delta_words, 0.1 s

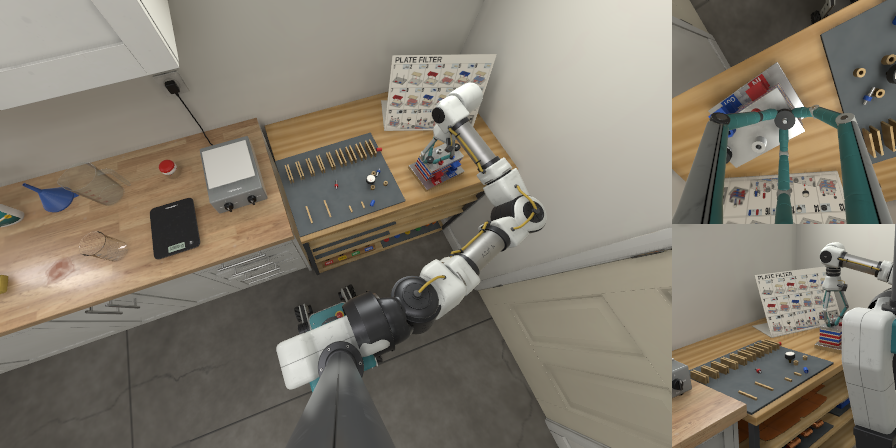R 375 858 607, 0 100 0, -82 0 57, 24, tips 0 -17 199, 17 10 199, -15 9 199. Base. Camera 973, -1 93 36, 100 1 0

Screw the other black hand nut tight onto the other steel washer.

R left 3 cw 20 tipleft 1 close 15t500522492i474484489m525486489 B500500500
